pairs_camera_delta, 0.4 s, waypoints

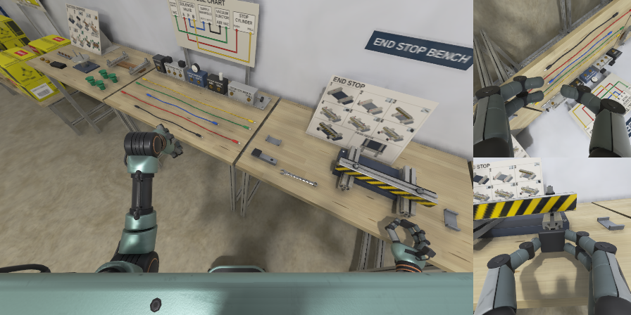R 608 247 647, 50 -63 60, 86 44 -26, 34, tips 0 -25 145, 12 25 146, -12 26 146. L -251 -68 707, -2 -15 99, -50 -85 -14, 23, tips 0 21 130, 12 -19 131, -12 -19 130. Base. Head 0 54. Camera 1572, 0 -58 -81

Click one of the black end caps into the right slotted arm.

R: position x=+13 y=-10 z=+10 rotation rx=-0.5 ry=+1.8 rz=-2.0 grip=-15 thumb thumb_x=+0 thumb_y=+26 thumb_z=-11 index index_x=+0 index_y=-23 index_z=-7 middle middle_x=+0 middle_y=-22 middle_z=-7 | L: position x=+0 y=+0 z=+1 thumb thumb_x=+0 thumb_y=+0 thumb_z=+0 index index_x=+0 index_y=+0 index_z=+0 middle middle_x=+0 middle_y=+0 middle_z=+0 | base forward=+0 left=+0 turn_left=+0.0 | head pan=-0.1 tilt=-0.1
